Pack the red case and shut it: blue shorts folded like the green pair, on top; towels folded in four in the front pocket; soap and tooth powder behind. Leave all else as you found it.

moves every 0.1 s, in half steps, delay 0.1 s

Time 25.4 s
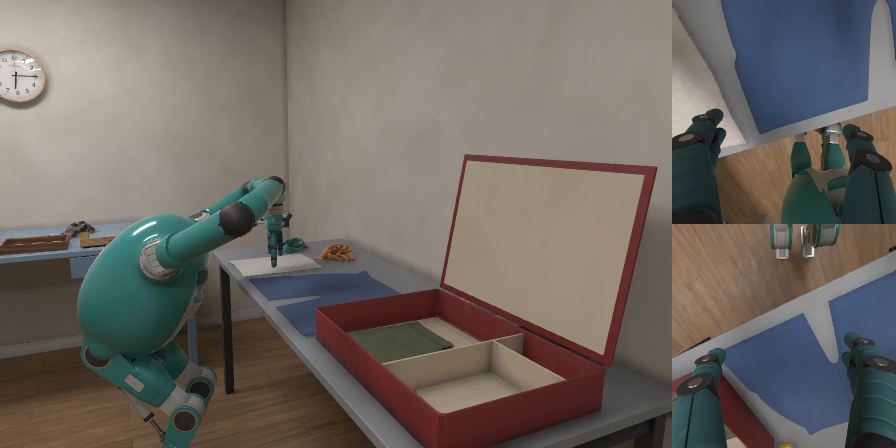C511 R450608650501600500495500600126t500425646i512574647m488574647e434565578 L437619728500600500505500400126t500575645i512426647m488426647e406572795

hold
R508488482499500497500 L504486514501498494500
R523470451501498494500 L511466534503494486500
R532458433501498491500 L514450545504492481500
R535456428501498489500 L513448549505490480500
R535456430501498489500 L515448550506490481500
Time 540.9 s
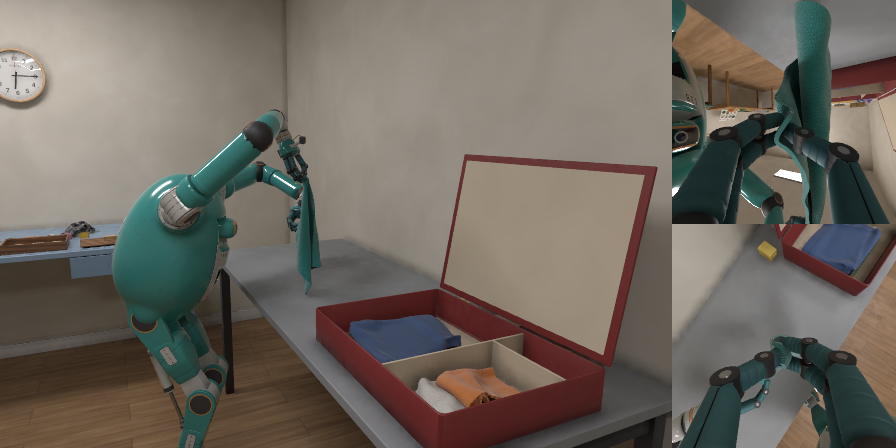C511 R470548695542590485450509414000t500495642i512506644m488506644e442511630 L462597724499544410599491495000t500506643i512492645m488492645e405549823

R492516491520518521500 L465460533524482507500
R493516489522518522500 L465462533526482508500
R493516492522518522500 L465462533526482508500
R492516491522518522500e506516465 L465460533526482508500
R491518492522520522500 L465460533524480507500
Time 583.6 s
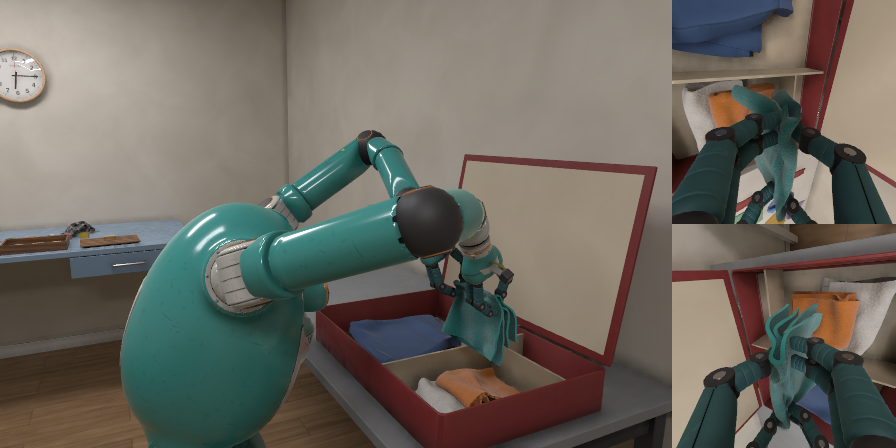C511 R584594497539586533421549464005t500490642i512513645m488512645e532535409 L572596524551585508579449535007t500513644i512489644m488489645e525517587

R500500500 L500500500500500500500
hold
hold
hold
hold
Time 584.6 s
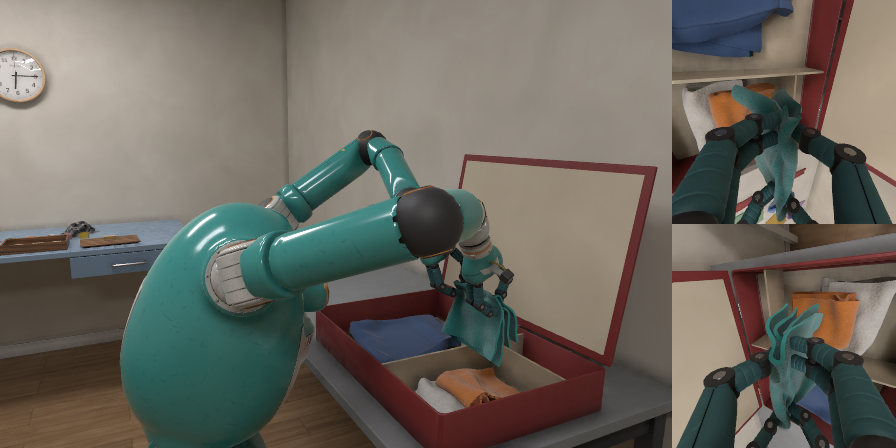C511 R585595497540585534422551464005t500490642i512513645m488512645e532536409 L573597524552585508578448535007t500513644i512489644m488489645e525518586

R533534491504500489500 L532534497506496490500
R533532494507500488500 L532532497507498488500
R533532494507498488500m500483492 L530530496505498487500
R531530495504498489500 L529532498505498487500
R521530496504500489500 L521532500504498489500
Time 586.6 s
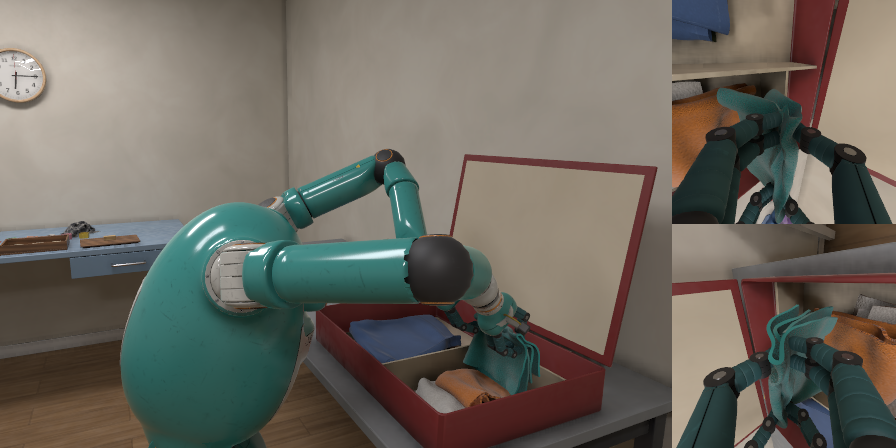C511 R597614496556572542434569469004t500490642i512512645m488511645e535551406 L585617523569571516565430530007t500514644i512490644m488490644e535529572

hold
hold
hold
hold
hold
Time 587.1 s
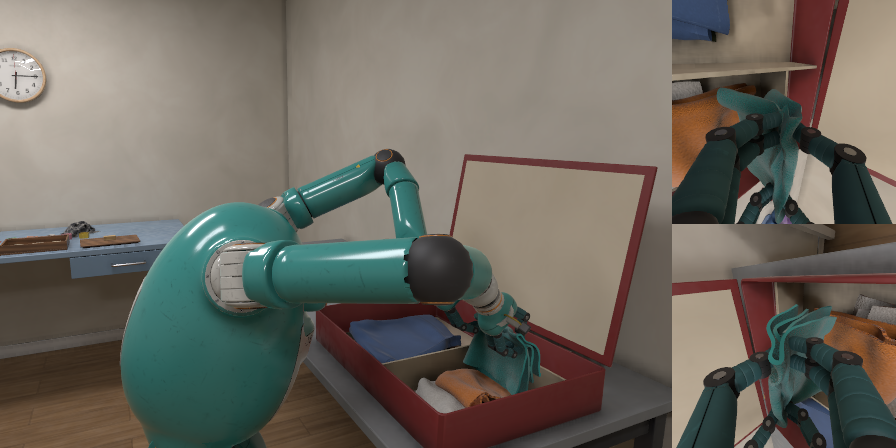C511 R597614496556572542434569469004t500490642i512512645m488511645e535551406 L585617523569571516565430530007t500514644i512490644m488490644e535529572

hold
hold
hold
hold
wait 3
R501510498 L500510500
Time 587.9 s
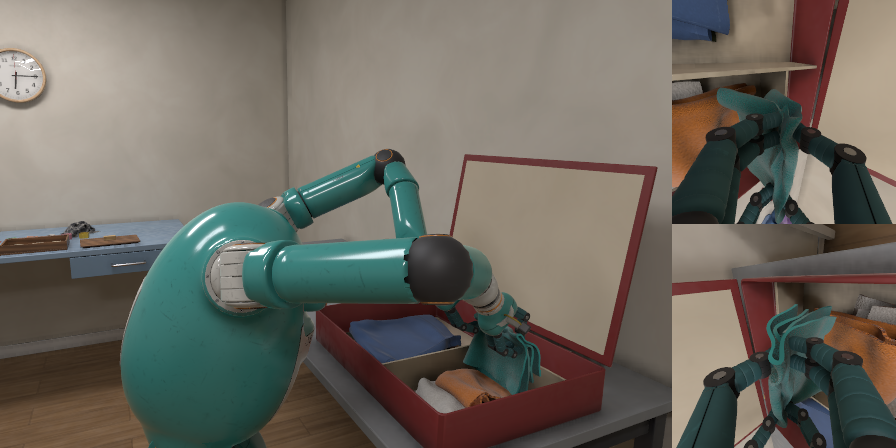C511 R597614496556572542434569469005t500490642i512512645m488511645e535551406 L585617523569571516565430530007t500514644i512490644m488490644e535529572

R502520497 L500520500
R500524496 L497524501
R499522495 L496522500
R489514491 L487516495
R479506488 L479508493
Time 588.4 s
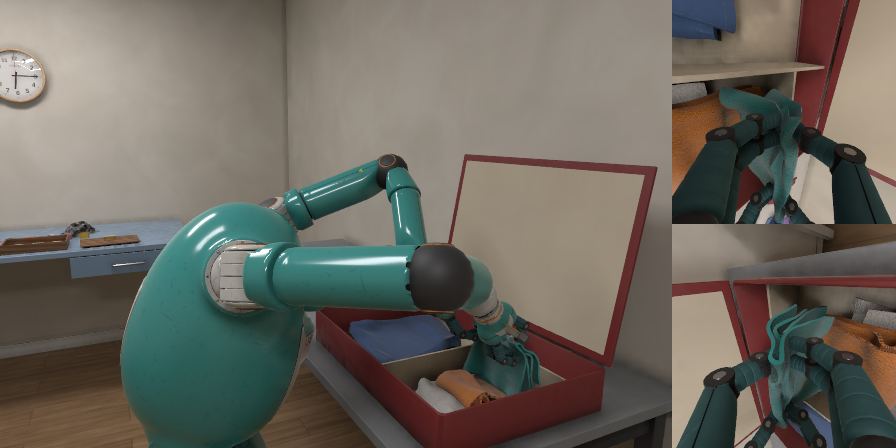C511 R596619495556572542434569469004t500490642i512512645m488511645e535554405 L583622522569571516565430530007t500514644i512490644m488490644e537533571

R474502485 L474504490
R474504485 L472504489
R474504485 L473504487
R474502485 L473504487
R472506484499500502500 L470506488499498502500
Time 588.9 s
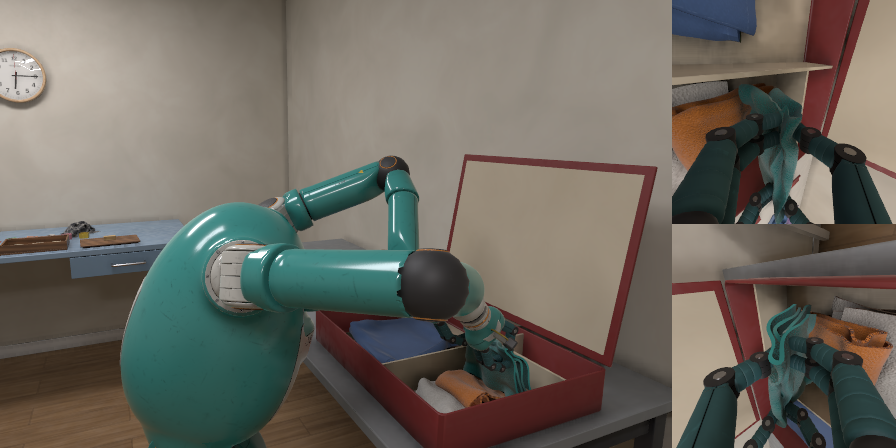C511 R589620492556572542434569469004t500490642i512512645m488511645e532554400 L576623519569571516565430530007t500514644i512490644m488490644e537533567

R470510483497500505500 L469512487497498505500
R470514483496500507500 L469514487496500507500
R472512484497500505500t500520490 L470514488497500505500e501500487
R483508490498500503500 L482510492e501502489
Le500498496
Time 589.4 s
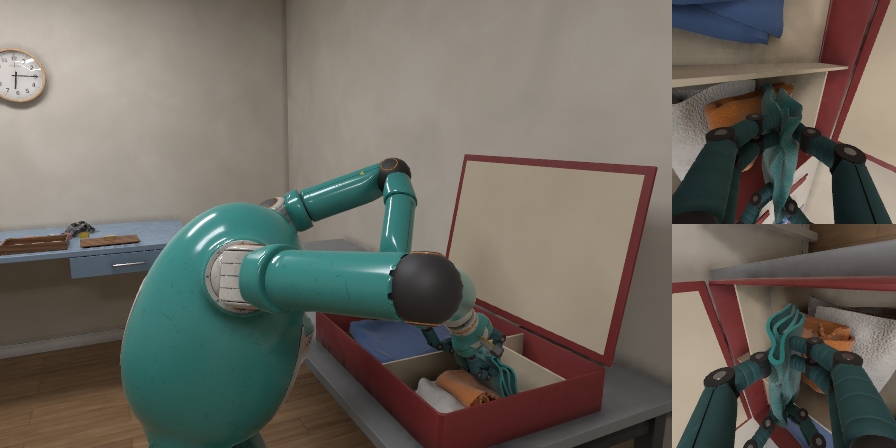C511 R582624488552575540432565467004t500490643i512512645m488512645e530555397 L569626516565574515568434532007t500514644i512490644m488490644e537535564

Rt500520489i500482492m500482492
hold
hold
hold
R489508491496502507500 L489508496496500507500
R477518487492502514500 L476518489494500515500
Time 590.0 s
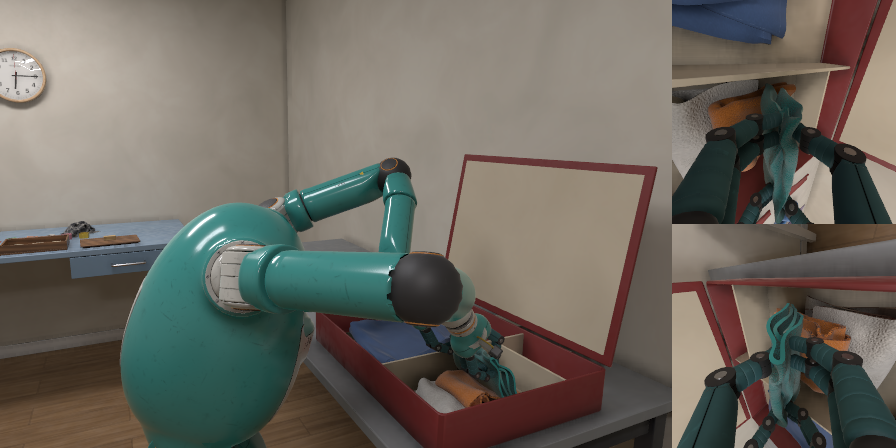C511 R581624488551577539430563467004t500490643i512512646m488512646e530554397 L568627515564576514569436532007t500514644i512490644m488490644e537535565

R473522487493500517500 L472522489493498517500
R473522487493500517500 L473522487491498516500i500515494
R477520487493500517500i500481491 L476522489491500516500m500516493
R481518489491500516500t500520489 L482520492491500516500
R484518491492500514500 L483520493491500516500i500516493
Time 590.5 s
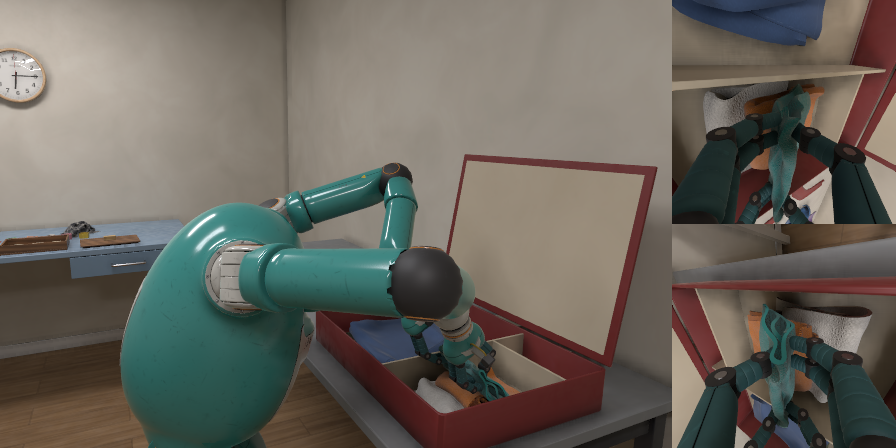C511 R574630484539586534422550463004t500491642i512513646m488512646e530553398 L561633512552585509578449536007t500513644i512489645m488490645e539538567

R484518491492500514500m500481491 L483518493494500515500
R484518491494500515500 L485518494494500515500
R484516491494500515500 L485518494492498514500m500517492
R490512494 L490512497
R497504498498500503500
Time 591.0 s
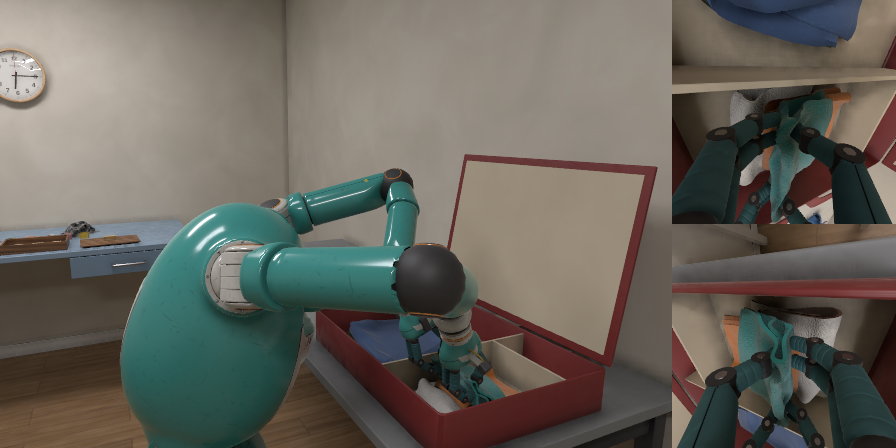C511 R570635483529591529417539460004t500491642i512513646m488512646e531552400 L557637510542591504583460539007t500513644i512489645m488489645e540542570

hold
hold
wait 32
R495502497501500498500 L492504498500500500500
R488504493502500497500 L485506494501500498500e500496484
R484506491502502497500 L483508493502500497500
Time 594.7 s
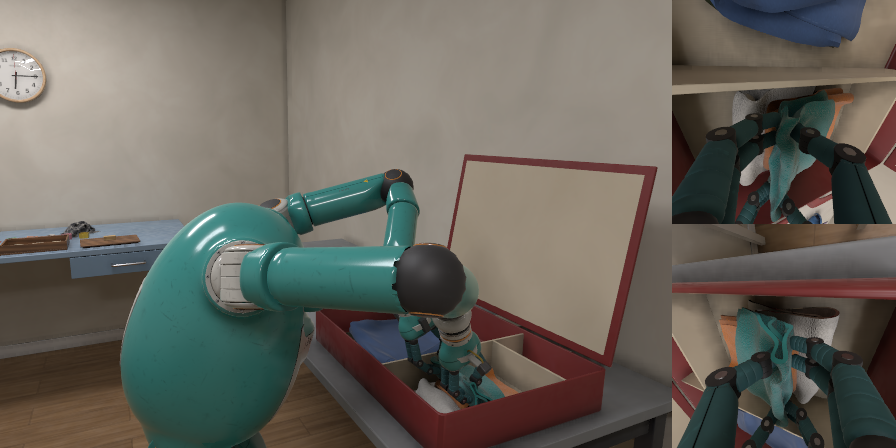C511 R569635482529591529417539461004t500491642i512513646m488512646e531553399 L556637510542591504583460539007t500513644i512489645m488489645e540542568

R484504491502502497500 L485506494502500497500
R491504495 L490504497
L496502500501498498500
R500500500
hold
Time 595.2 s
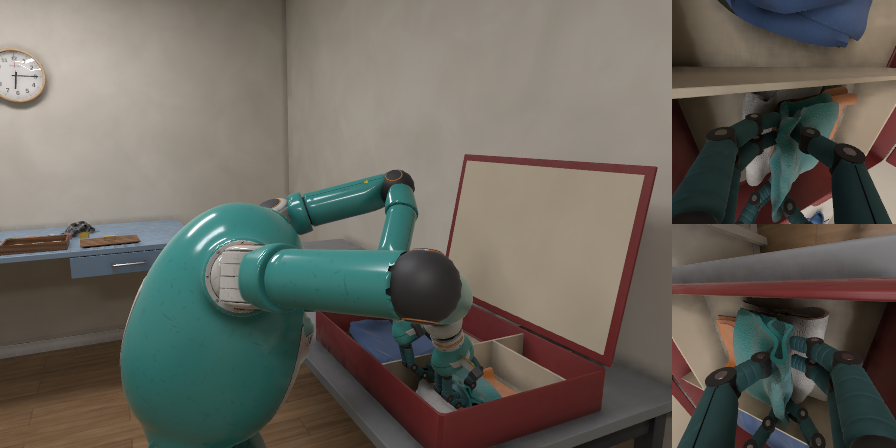C511 R567636481531590530418542462004t500491642i512513646m488512646e529554397 L554638509545589505582457538007t500513644i512489645m488489645e540542565

Rt500518491i500482492m500482492 Lt500477488
R500498500499500502500t500516492i500483493m500484493 L500500500498500503500i500516493m500517493
R500498500497500505500t500515492i500484493 L500500500496500507500t500478489m500516493
R502498501496500507500t500512495i500487495m500488495 L501498503496498507500t500482492i500512495m500513495
R502500501496500507500t500502500i500495498m500496498e506488510 L501498503496498507500t500493498i500503499m500503499
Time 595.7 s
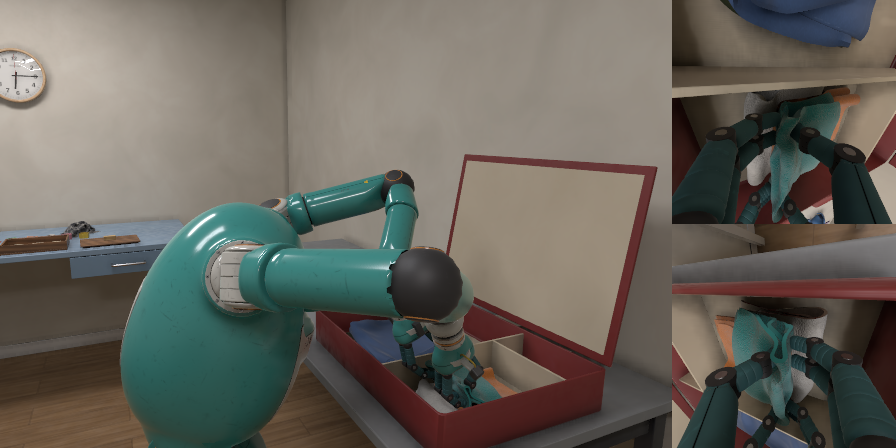C511 R567636481529591529416539461004t500491643i512513646m488512646e530553398 L554638509541591504583460539007t500513644i512489645m488489645e540542567

R501500498496500507500t500489502i500506500m500507500 L500500500496500507500t500506501i500493501m500492501
R501498498496500507500t500492502i500503500m500504500 L500500500496500507500t500505501i500495501m500495501
R500500500498500508500t500485501i500512500m500513500 L500500500497500510500t500513500i500488500m500487500
R501498503498500508500t500494501i500504500m500504500 L502498501495500509500t500507500i500494500m500494500
R502498501495500509500t500490500i500510500m500510500 L502498501496500507500t500512500i500490500m500490500
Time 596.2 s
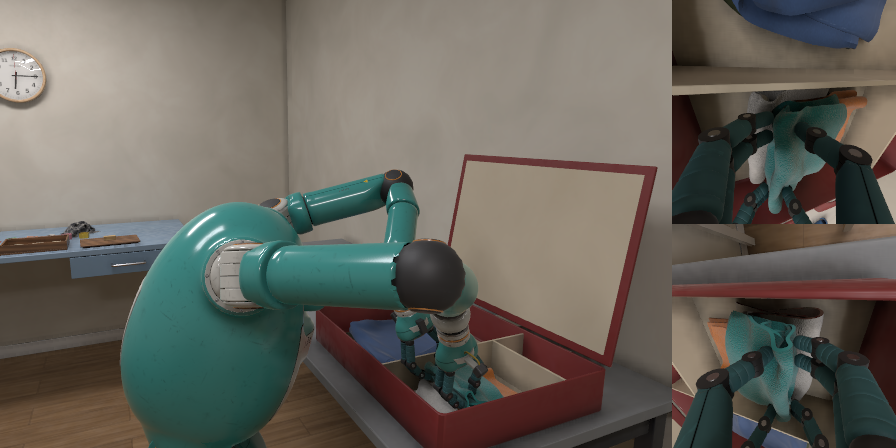C511 R567636481522594526414532460028t500477645i512522646m488522646e531551401 L554638509535594501586468540030t500524645i512477646m488477646e540542571

R501498503495500509500t500497500i500503500m500503500 L500498500496500507500t500504500i500497500m500497500
R500498500495500509500t500493500i500508500m500508500 L501498498495500509500t500506500i500494500m500494500
R500498500498500508500t500498500i500503500m500503500 L500500500495500509500t500502500i500497500m500497500
R500500500498500508500t500493500i500507500m500507500 L500500500496500507500t500505500i500494500m500494500
R500500500495500509500t500497500i500503500m500503500 L500498500497500510500t500502500i500497500m500497500
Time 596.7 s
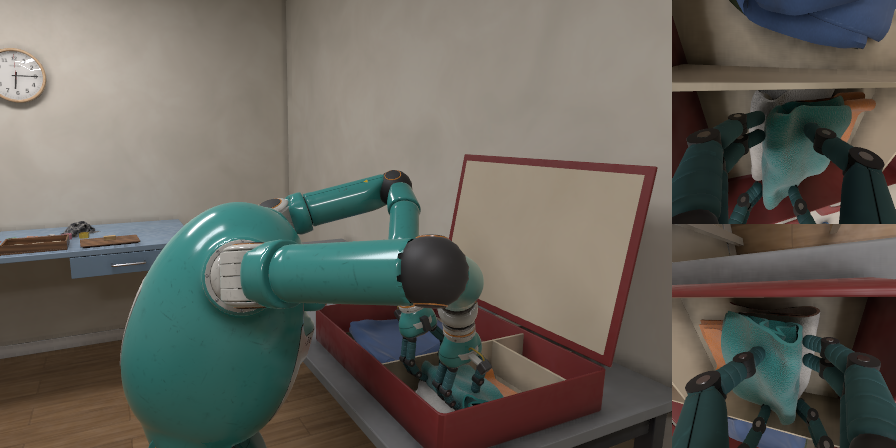C511 R567635481515596523412523459042t500470645i512529647m488529646e533550403 L554638509528596497588476542044t500532645i512470647m488470647e540543575

R502498501495500509500t500493500i500507500m500507500 L502498501497500510500t500506500i500494500m500494500
R502496501496500507500t500498500i500503500m500503500 L502498501495500509500t500502500i500497500m500497500
R500488500496498507500t500495500i500505500m500505500 L498488499496500507500t500504500i500495500m500495500
R498474499496500507500t500497500i500503500m500503500 L498472499496500507500i500497500m500497500
R498466499498500508500t500496500i500504500m500504500 L497464498496500507500t500504500i500496500m500496500
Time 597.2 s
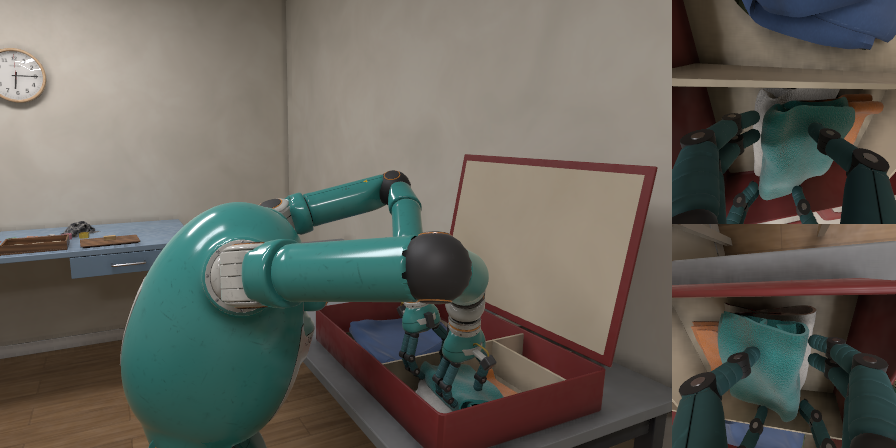C511 R566632481508598519411515458055t500463645i512536647m488536646e534549405 L554635508520598494589484542056t500537645i512464647m488464647e539543578

R498464499498500508500 L497464498496500507500
R498464499496500507500t500498500 L498464499498500508500t500503500e491478511
R498464499496500507500e499478509 L498464499498500508500
R503456502t500499500i500501500m500501500e498476508 L502456501i500499500m500499500
R509448505500500500500e495478504 L509448505500500500500
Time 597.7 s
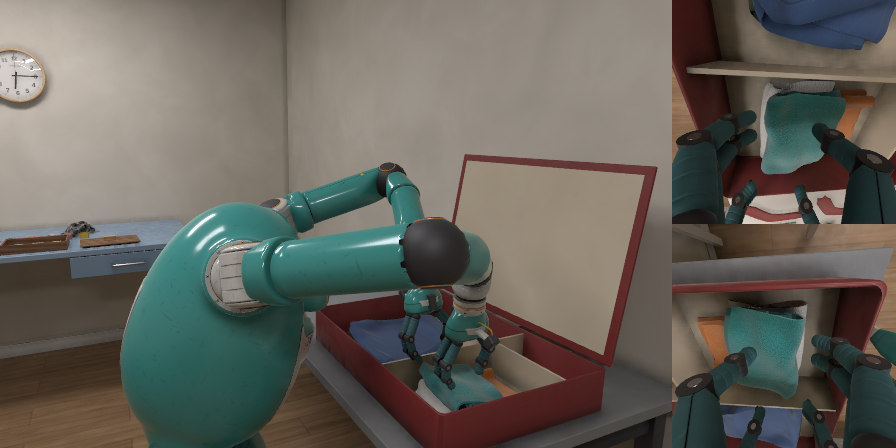C511 R566622481502599516410509458060t500461645i512538647m488538646e533544406 L553624508514599492590490543061t500540645i512462647m488462647e537537582

R512444507502500497500e491474499 L512444507502500497500
R513446505 L512444507
R513444505501500498500 L510444506501500498500
R515442506502500497500 L512444507502500497500
R515444506 L511444504
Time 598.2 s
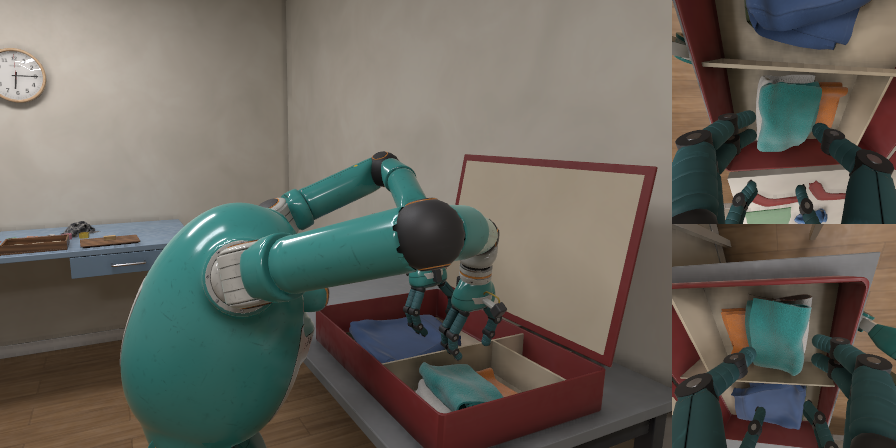C511 R569607482504598518410512458061t500460645i512539647m488539646e532538407 L557609510517598493590487542062t500540645i512461646m488461647e533530585

R512446507500500496500 L511444504502500497500
R507464504 L509462505
R503486502
hold
hold
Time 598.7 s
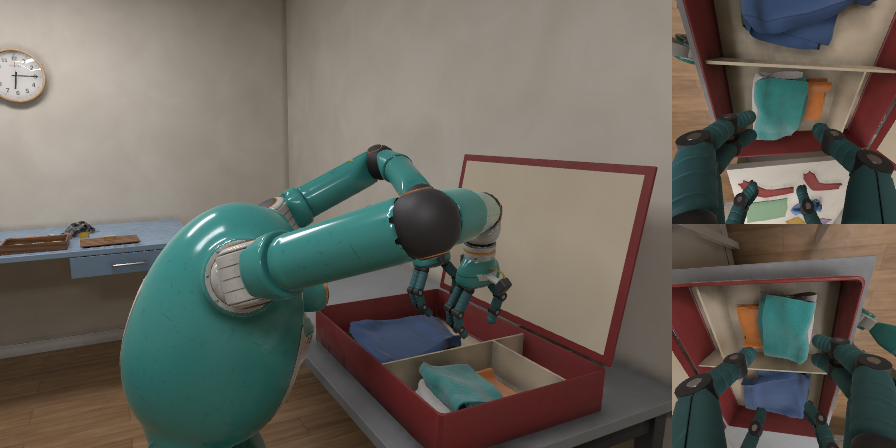C511 R571599483506598518410513458061t500460645i512539647m488539646e531536407 L559601511519598494589486542062t500540645i512461646m488461647e531527586

R493494489502510501500 L492486518502510501500t500502500i500498500m500498500
R485488478501520503500e480484482 L484470539504520500500t500503500i500496500m500496500e475482539
R482484476499524502500 L482464547505522499500
R483486477499524502500 L482466547505522499500t500503500i500496500m500496500
R484490475498524503500 L482468547506522501500t500503500i500497500m500497500
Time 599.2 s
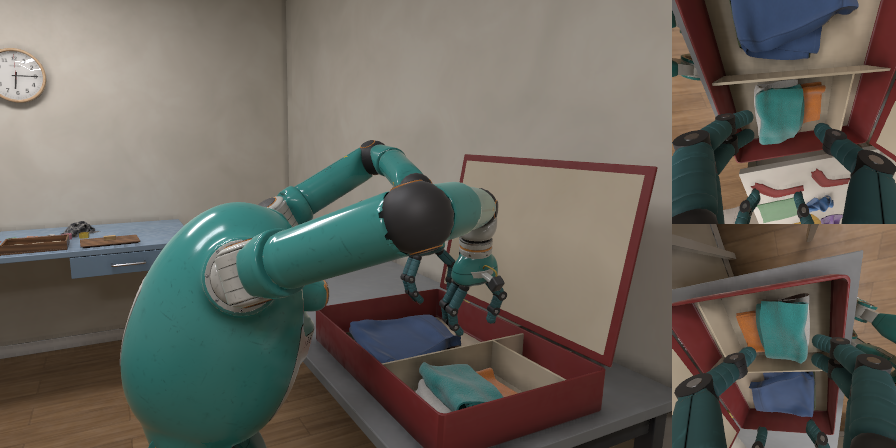C511 R568596478508598517405512473061t500460645i512539647m488539646e527533403 L555595520519598494595484528069t500543645i512458647m488458647e526524595

R484486475498524503500 L482466547506522501500t500504500i500496500m500496500
R482486476499522502500 L482466547506522501500
R482486476499522502500 L482466547506522501500t500504500i500496500m500496500
R483486474499524502500 L483464546506522501500
R484486475498524503500 L483466546506522501500t500503500i500497500m500497500
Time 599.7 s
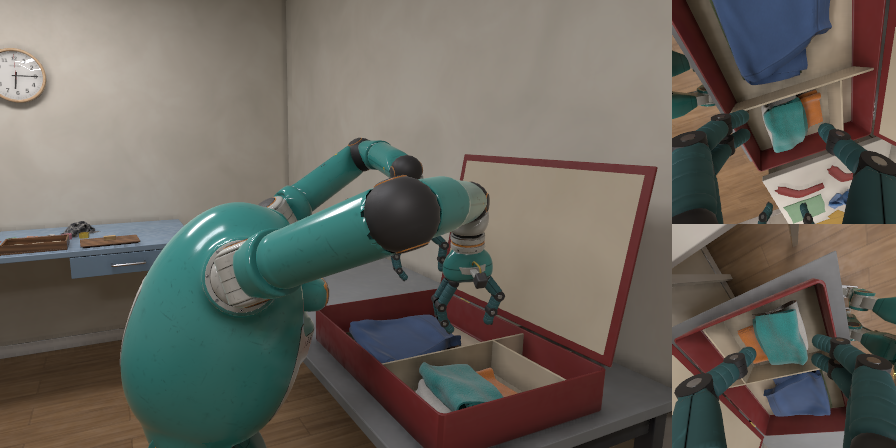C511 R563593472510599514401510494061t500460645i512539647m488539646e521531398 L551585533517598496598483506079t500548645i512453647m488453647e518522607

R484486475498522503500 L482476552507526500500
R482488476499524502500 L480484555507530500500t500503500i500497500m500497500
R479492476501526503500 L479486557505530499500t500502500
R475494474501528503500 L477486556505530499500t500503500i500497500m500497500e454506545
R471498474501530503500e471494479 L477486556507530500500
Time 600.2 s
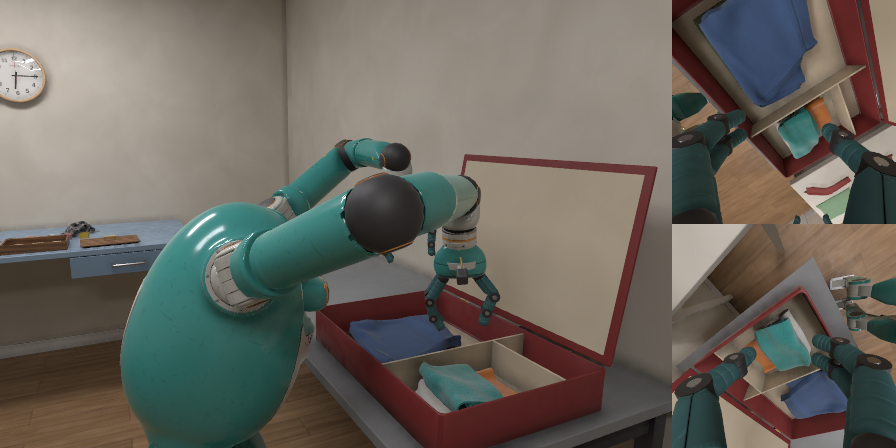C511 R558590465510599512402508518061t500460645i512539647m488539646e515530392 L546580548518598496596482479085t500552645i512449647m488449647e507524619

R471498474501530503500e467492477 L477486556508532498500t500502500i500498500m500498500
R471496474502530504500 L479486557508532498500i500498500m500498500
R471498474502530504500 L479486557507530500500t500502500i500497500m500497500
R472498472501528503500 L479486557507530500500t500502500i500498500m500498500
R473498475502528501500 L479486557507532500500t500503500i500497500m500497500
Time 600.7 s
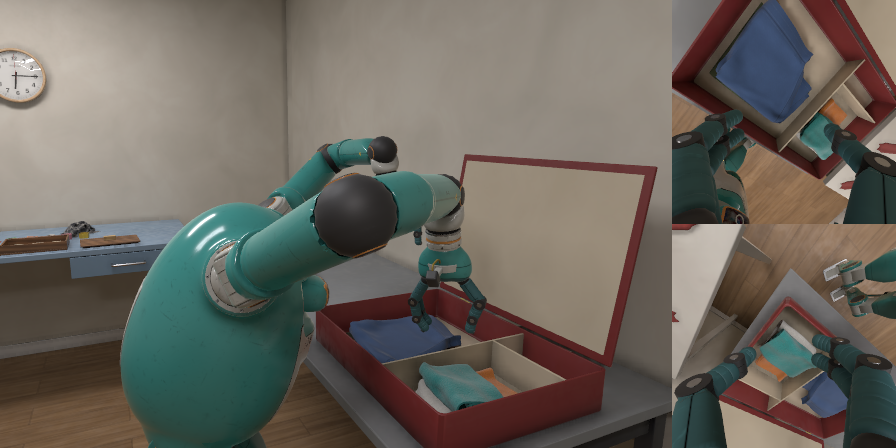C511 R550589457511599511411505545061t500460645i512539647m488539646e506530386 L540576563519598498586483451091t500554645i512446647m488446647e494528630

R473498475502530501500 L477486556505532499500i500498500m500498500
R471498474501530503500 L477486556505530499500t500503500i500497500m500497500
R471496474501530503500 L479486557507530500500i500498500m500498500
R471498474501530503500 L479486557508532498500t500503500i500498500m500498500
R472498472502530504500 L479486557508532498500t500502500
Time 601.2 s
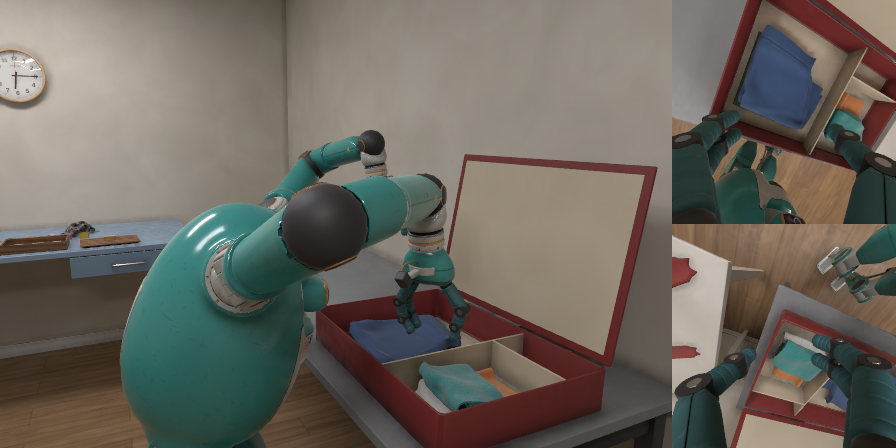C511 R542589451513599509427503568061t500460645i512539647m488539646e497532380 L534572579520598498567485427098t500558645i512443647m488443647e479534638

R474496473502530504500 L478486554505532499500t500502500i500498500m500498500
R473496475501528503500 L480490551505530499500
R471498474501528503500 L479496548505530499500t500502500i500498500m500498500
R471498474501530503500 L480498546506532497500
R473498475501530503500 L481498545506532497500t500502500i500498500m500498500
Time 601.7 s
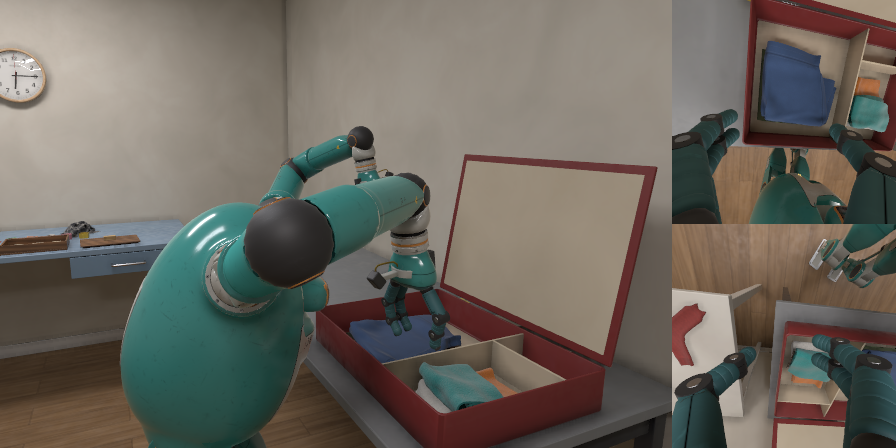C511 R534588444513599507448500586061t500460645i512539647m488539646e488536375 L529570593521598497543488410103t500561645i512441647m488441647e465539642

R473498475501530503500 L481498545505530499500
R474498476502528501500 L481498545505530499500t500502500i500498500m500498500
R484498484502518501500 L481498545505532499500t500501500e462526506
L481496545505532496500t500502500i500498500m500498500
L481496545505532496500t500501500
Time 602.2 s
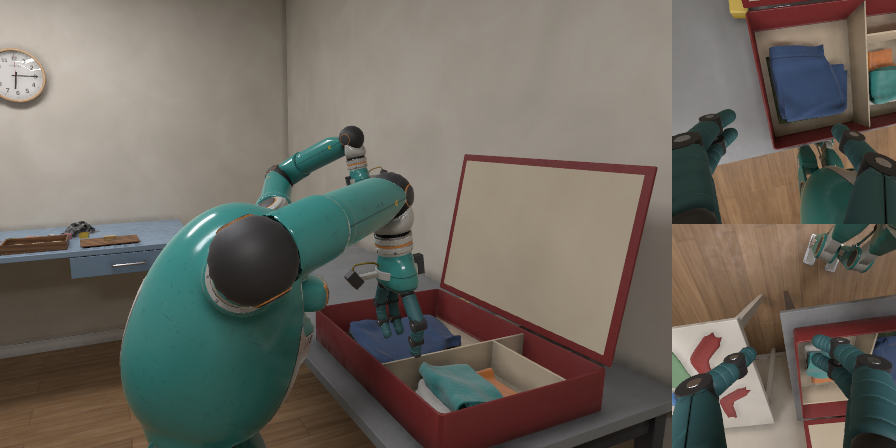C511 R529588439513599506466499594061t500460645i512539647m488539646e481539373 L524569605523597495515492401107t500563645i512439647m488439647e454545643

L480498546505530499500t500502500i500497500m500498500
L480498546505530499500t500501500
L481498545506532497500t500501500m500498499
L481498545506532497500t500501500
L481498545505532499500t500502500i500498500m500498500
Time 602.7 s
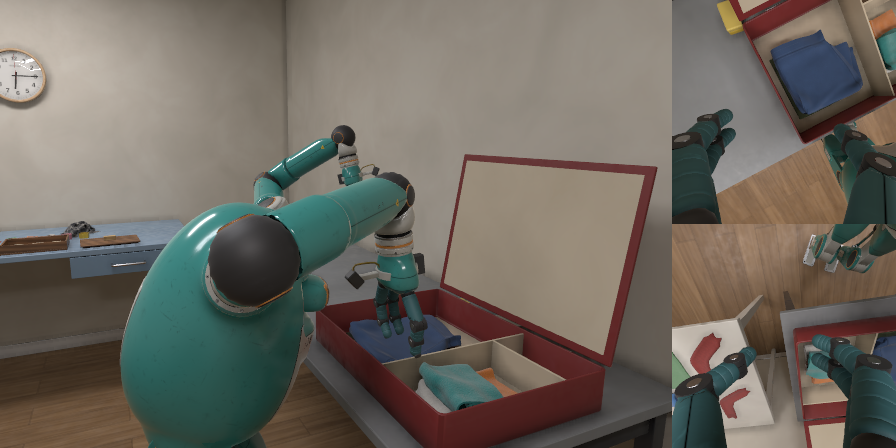C511 R529588439513599506466499594061t500460645i512539647m488539646e481539373 L519568617523597493485497401112t500565645i512436647m488436647e445550643

L481498545505530499500m500498500
L482498543506528497500
L490498526504518498500
hold
hold
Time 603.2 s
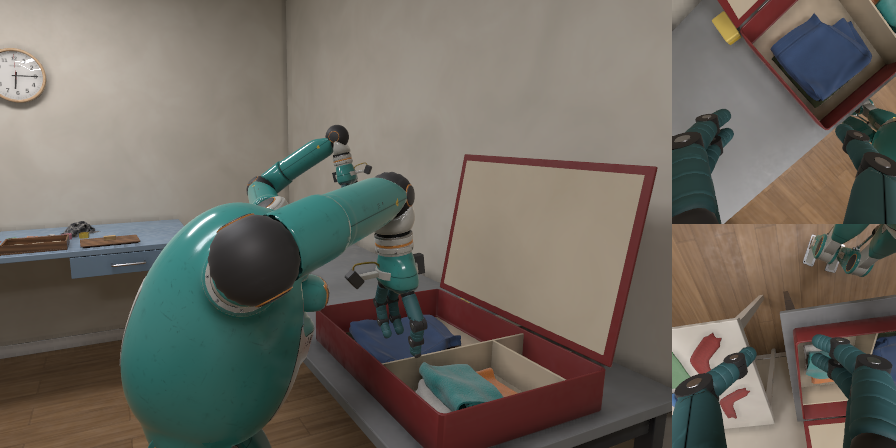C511 R529588439513599506466499594061t500460645i512539647m488539646e481539373 L516568626523597492466500406116t500567645i512434647m488435647e441553642

hold
hold
hold
B499504496
B498510490
B497517484
